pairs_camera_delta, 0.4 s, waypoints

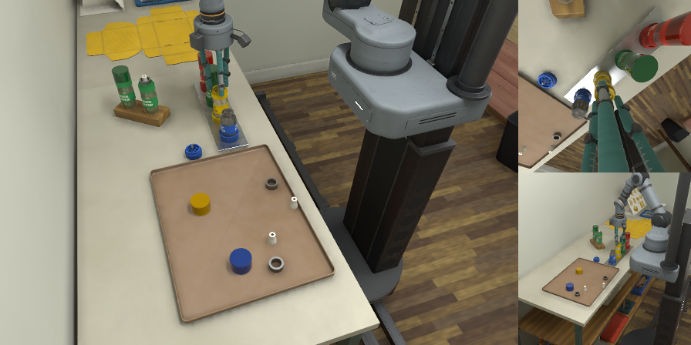R -116 -250 1138, 0 69 72, -31 -68 66, 39. Base. Camera 766, 0 -70 -71

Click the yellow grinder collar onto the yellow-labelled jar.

position x=+0 y=+3 z=+2 rotation rx=-0.1 ry=+0.1 rz=+0.0 grip=-9 | base forward=+0 left=+0 turn_left=+0.0
